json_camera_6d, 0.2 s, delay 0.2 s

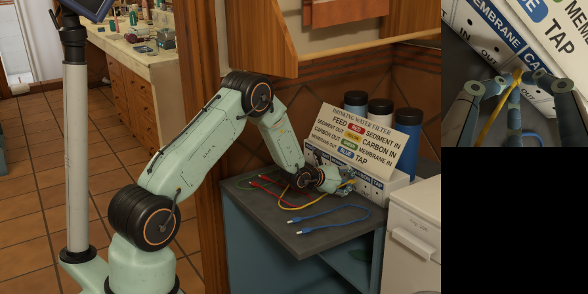R 416 114 1436, 78 14 61, 60 8 -79, 13, tips 0 -12 148, 17 10 146, -11 5 147. Base. Camera 1487, -7 -91 -41
{"arm": {"position": [0.416, 0.114, 1.436], "rotation": [0.157, -0.987, 0.019, 0.604, 0.081, -0.793], "gripper": 0.013, "thumb": [0.000, -0.012, 0.148], "index": [0.017, 0.010, 0.146], "middle": [-0.011, 0.005, 0.147]}, "base": [0.000, 0.000, 0.000]}

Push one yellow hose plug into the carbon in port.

{"arm": {"position": [0.416, 0.114, 1.436], "rotation": [0.156, -0.988, 0.019, 0.604, 0.081, -0.793], "gripper": 0.025, "thumb": [0.000, -0.021, 0.146], "index": [0.017, 0.010, 0.146], "middle": [-0.021, 0.010, 0.146]}, "base": [0.000, 0.000, 0.000]}
